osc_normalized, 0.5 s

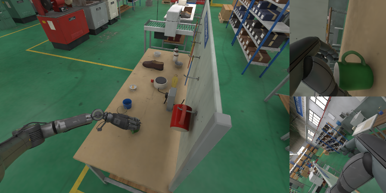R 693 85 804, 31 95 -5, 95 -32 -1, 114, tips 18 -13 147, 25 124 148, 5 125 149, -15 125 145, -33 123 122. L 563 577 95, 69 21 -70, -44 88 -17, 104, tips 18 5 148, 25 -116 149, 4 -116 149, -15 -117 144, -33 -114 127. Camera 415 81 885, 32 63 -71, 89 -45 0

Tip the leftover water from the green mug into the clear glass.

[0.002, 0.000, -0.001, 0.000, 0.000, 0.000, -1.00, 0.000, 0.000, 0.000, 0.000, 0.000, 0.000, 0.000, 0.000, 0.000, 0.000, 0.000, 0.000, 0.000, 0.000, 0.000, 0.066, 0.021, -0.170, -0.004, -0.001, -0.002, -0.81, 0.000, 0.000, 0.000, 0.000, 0.000, 0.000, 0.000, 0.000, 0.000, 0.000, 0.000, 0.000, 0.000, 0.000, 0.000]
